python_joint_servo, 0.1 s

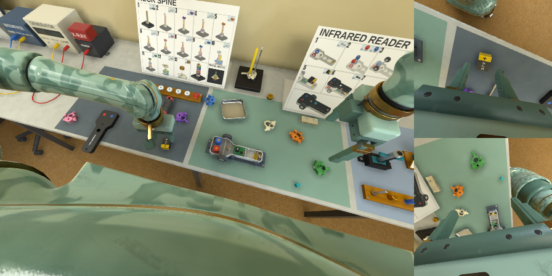R joints 97 61 -94 127 -125 106 -57, 380 -249 1005, -1 0 -100, -100 1 1, 110. L joints 84 57 -111 130 87 -85 111, 327 229 861, 1 0 -100, -14 99 0, 52. Torso joints 347. Base. Camera 123 16 1362, 43 11 -89, 25 -97 0
right.servo_j([1.699, 1.063, -1.634, 2.217, -2.176, 1.850, -0.992])
right.gripper.move(0.110)
left.servo_j([1.464, 0.989, -1.934, 2.266, 1.523, -1.475, 1.943])
left.gripper.move(0.052)
torso.move(0.347)
base.move(0.000, 0.000, 0.000)

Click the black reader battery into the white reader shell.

left.servo_j([1.427, 0.981, -1.938, 2.238, 1.479, -1.448, 1.930])
